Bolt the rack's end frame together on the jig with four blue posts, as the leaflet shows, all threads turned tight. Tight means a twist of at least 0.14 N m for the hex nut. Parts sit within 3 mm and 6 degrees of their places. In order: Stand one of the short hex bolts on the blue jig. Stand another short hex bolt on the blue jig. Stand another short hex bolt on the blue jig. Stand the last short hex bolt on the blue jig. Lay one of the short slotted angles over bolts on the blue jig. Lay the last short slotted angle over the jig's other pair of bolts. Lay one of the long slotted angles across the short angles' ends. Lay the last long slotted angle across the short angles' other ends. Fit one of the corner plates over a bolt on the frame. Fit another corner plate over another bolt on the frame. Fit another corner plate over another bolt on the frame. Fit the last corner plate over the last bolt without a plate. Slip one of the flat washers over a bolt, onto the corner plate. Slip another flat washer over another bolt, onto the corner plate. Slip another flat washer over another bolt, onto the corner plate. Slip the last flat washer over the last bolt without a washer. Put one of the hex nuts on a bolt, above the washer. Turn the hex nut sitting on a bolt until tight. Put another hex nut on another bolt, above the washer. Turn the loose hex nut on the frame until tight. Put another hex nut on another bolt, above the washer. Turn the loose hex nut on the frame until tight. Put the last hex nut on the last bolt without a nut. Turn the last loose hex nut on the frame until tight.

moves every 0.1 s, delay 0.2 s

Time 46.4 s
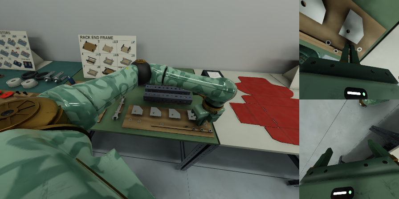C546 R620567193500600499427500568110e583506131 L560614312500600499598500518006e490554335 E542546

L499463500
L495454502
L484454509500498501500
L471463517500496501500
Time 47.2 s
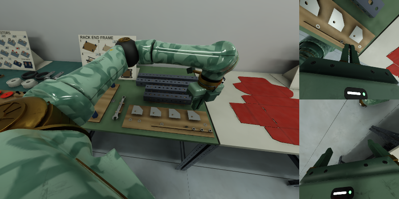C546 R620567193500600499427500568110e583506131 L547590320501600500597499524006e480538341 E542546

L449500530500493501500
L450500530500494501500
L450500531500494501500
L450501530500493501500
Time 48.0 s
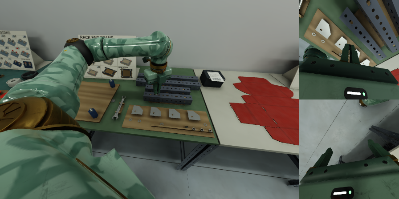C546 R620567193500600499427500568110e583506131 L506589345500600500591500542006e436540344 E542546

L448500528500494500500
L448499525500493501500
L447499521500493501500
L446500517501493501500
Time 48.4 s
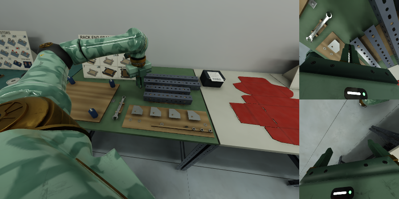C546 R620567193500600499427500568110e583506131 L485589358500600500587500550006e417541338 E542546

L444500512501493501500
L443500507500493501500
L443499502500493500500
L443499498500492500500
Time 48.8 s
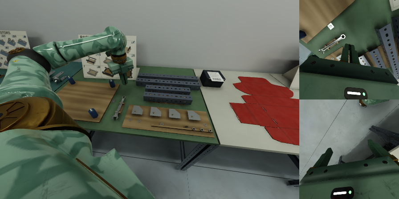C546 R620567193500600499427500568110e583506131 L463589364500600500581500559006e402542328 E542546

L443499493500493500500e471504465
L443500489500493501500e474505463
L445500485500493501500
L445500483500493501500
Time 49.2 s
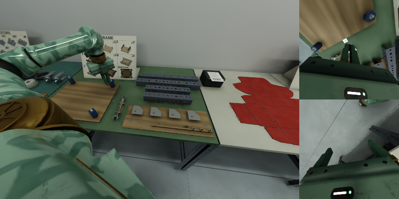C546 R620567193500600499427500568110e583506131 L439589363501600500575499567006e389543314 E542546

L446499482500494500500
L445500481500494500500e485506460
L446500481499493501500e488508462
L446500482499493501500e491507465
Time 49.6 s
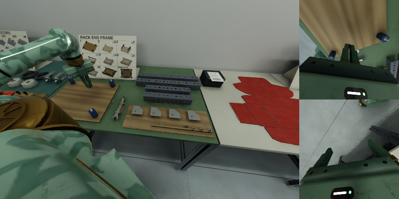C546 R620567193500600499427500568110e583506131 L416589357500600501568499573006e379544297 E542546

L446500482500494500500e493505466
L446500482500494500500e495505469
L445499482500493501500e497506473
L446499482500493501500e499508478
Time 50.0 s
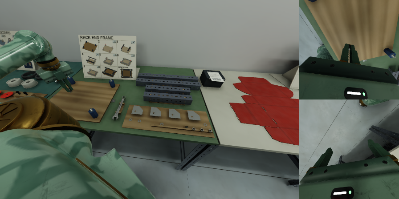C546 R620567193500600499427500568110e583506131 L393589349500600500561499579006e375547281 E542546

L446500482500493500500e500509482
L446500482500494500500e500507486
L448501483500494501500e500506491
L454504484500494501500e500506495
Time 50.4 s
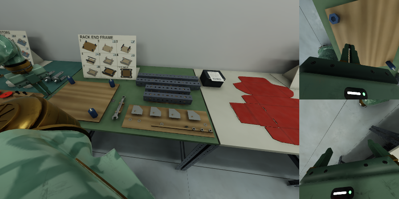C546 R619566193500600499427500568110e583505131 L370588342501600501553499585006e374550271 E542546

L469510490e501510499
L485514496500498501500e502513499
L495511499
hold
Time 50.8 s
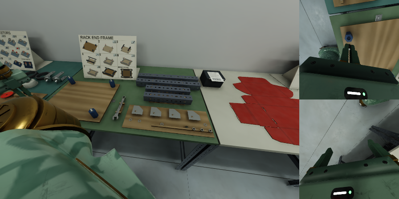C546 R620567193500600499427500568110e583506131 L354592337500600501547499588006e375553269 E542546

hold
hold
hold
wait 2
L497506502
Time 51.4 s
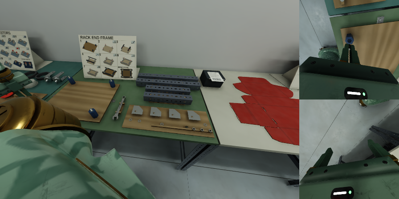C546 R620567193500600499427500568110e583506131 L354594336500600500546500589006e375556269 E542546

L495513503500499500500
L496516503
L498513501
L499510500
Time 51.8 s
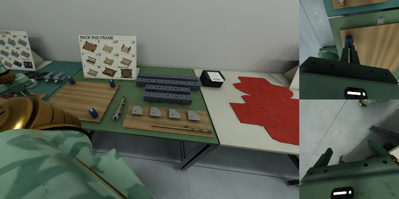C546 R620567193500600499427500568110e583506131 L352597337500600500546500589006e375557270 E542546

L500508499
hold
hold
hold
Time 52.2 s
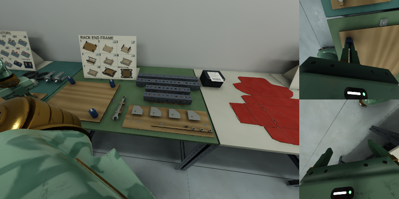C546 R620567193500600499427500568110e583506132 L352601337500600501546500589006e376560270 E542546

L500500500
L500500500500500500540
L500500500500500500540
L500500500500500500534
hold
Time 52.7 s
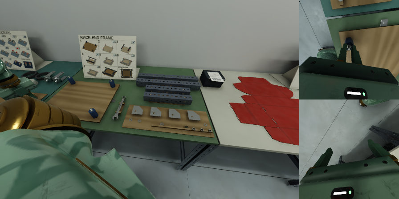C546 R620567193500600499427500568110e583506131 L352602337500600500546500589030e376561270 E542546

L500498500
L501489500
L505479501e497486501
L518472502500499500500e497482497
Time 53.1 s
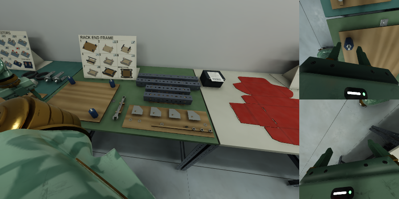C546 R620567193500600499427500568110e583506131 L352601338500600500545500589049e376561270 E542546

L533472504500498500500
L546481505500497500500
L553493505500497499500
L557499506500497499500e499489502
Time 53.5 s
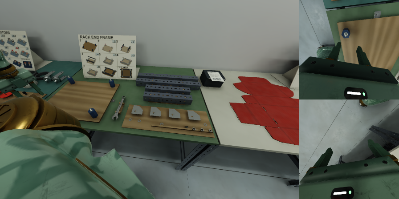C546 R619566193500600499427500568110e583505131 L362590338499600501544500590049e374553268 E542546

L558500507499496499500e499491508
L558500506499496499500e499489512
L558500506500497499500e500488517
L558500506500497499500e501489521
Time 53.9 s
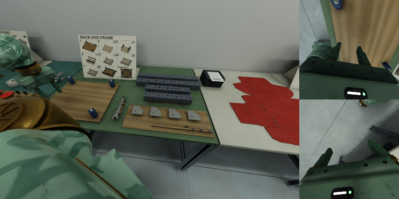C546 R620567193500600499427501568110e583506131 L385590341499600500539500592049e374547269 E542546

L558500507500497499500e503489528
L559500507500497499500e505490533
L559499507500497499500e507491537
L558500506500497499500e510492540
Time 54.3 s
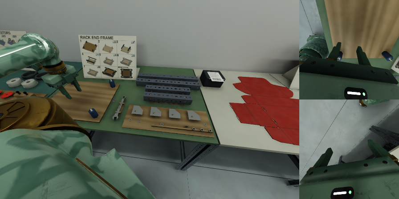C546 R620567193500600499427501568110e583506131 L409590343499600500535500594049e374542278 E542546

L558500507500497499500e513494543
L558500507500496499500e517497546
L559499507500496499500e522500549
L558499506500497499500e525504548
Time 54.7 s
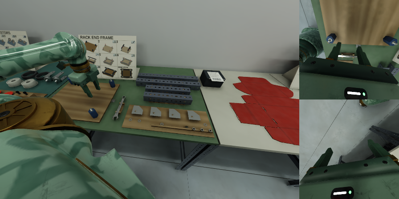C546 R620567193500600499427500568110e583506131 L433590346499600500530501595049e379538294 E542546

L557500506500497499500
L558499507501497499500
L558500506501497499500
L558500506500497499500
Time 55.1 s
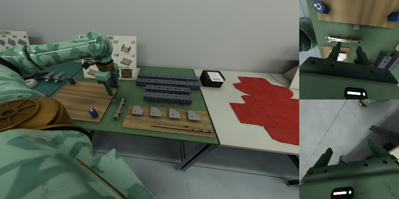C546 R620567193500600499427501568110e583506131 L457590348499600499525501597049e390540315 E542546

L557499506500497499500
L557499506500497499500
L557499506500497500500
L557499506501496500500
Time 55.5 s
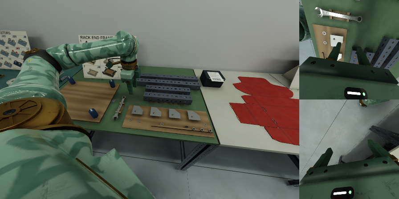C546 R620567193500600499427501568110e583506131 L481590350500600499521501598049e409544333 E542546

L557500506501496499500
L557499506501497499500
L556501506500497499500
L549508506500497499500
